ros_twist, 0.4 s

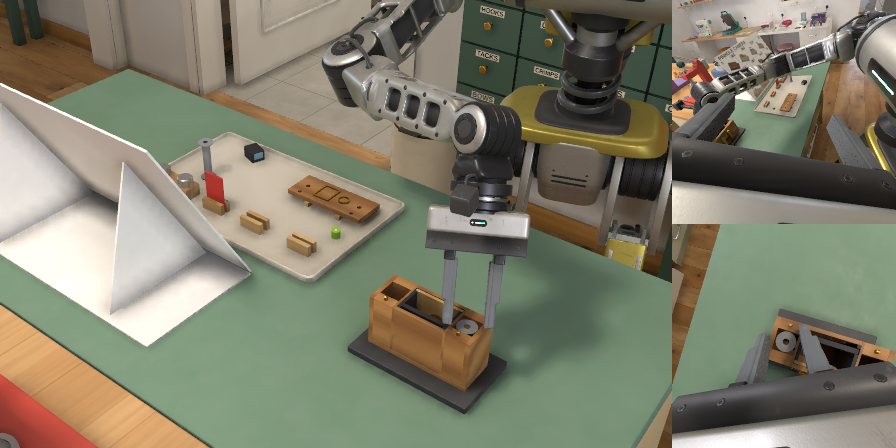R 622 -67 100, 50 9 -86, 18 -98 0, 35. L 268 106 363, 9 -96 -26, -92 1 -38, 110. Base. Camera 1365 30 734, -78 -27 -57, -33 94 0

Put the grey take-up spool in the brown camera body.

right_twist: {linear: {x: -0.016, y: -0.029, z: 0.044}, angular: {x: 0.00, y: 0.00, z: -0.07}}
right_gripper: {position: 0.041}
left_twist: {linear: {x: 0.000, y: 0.000, z: 0.000}, angular: {x: 0.00, y: 0.00, z: 0.00}}
left_gripper: {position: 0.110}
cmd_vel: {linear: {x: 0.000, y: 0.000}, angular: {z: 0.000}}
